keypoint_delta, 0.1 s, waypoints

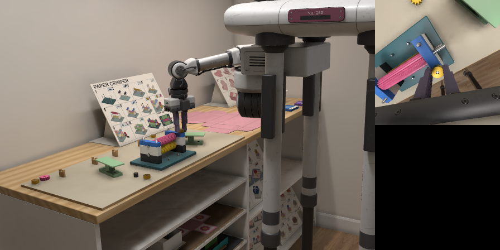R -43 403 1620, 0 100 0, 81 0 58, 22. Base. Camera 1381, -1 23 97, 100 4 0

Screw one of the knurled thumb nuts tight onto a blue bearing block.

R500499500488501491513501510 B500500500
